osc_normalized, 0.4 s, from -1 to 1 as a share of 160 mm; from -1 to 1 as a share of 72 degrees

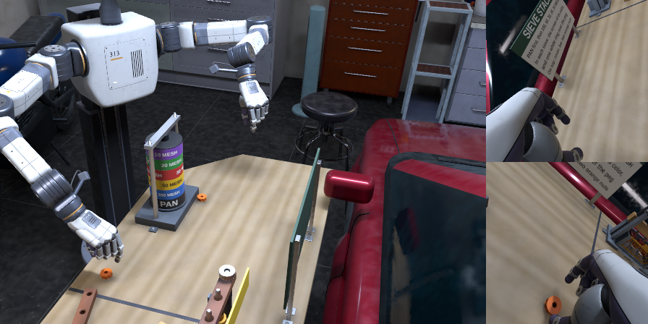R 672 -422 64, 0 0 -100, 85 52 0, 32, tips 15 14 124, 15 79 126, 6 44 74, -10 40 66, -21 40 59. L 583 159 207, 0 1 -100, -95 32 0, 23, tips 15 -21 124, 15 -73 125, 7 -43 74, -10 -40 66, -21 -39 60. Base. Camera 1562 -798 917, -61 59 -53, 68 73 3

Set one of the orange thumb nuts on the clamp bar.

[0.026, -0.051, -0.099, 0.000, 0.000, 0.000, 0.32, 0.000, 0.000, 0.000, 0.000, 0.000, 0.000, 0.000, 0.000, 0.000, 0.000, 0.000, 0.000, 0.000, 0.000, 0.000, 0.000, 0.000, 0.000, 0.000, 0.000, 0.000, 0.53, 0.000, 0.000, 0.000, 0.000, 0.000, 0.000, 0.000, 0.000, 0.000, 0.000, 0.000, 0.000, 0.000, 0.000, 0.000, 0.000, 0.000, 0.000]
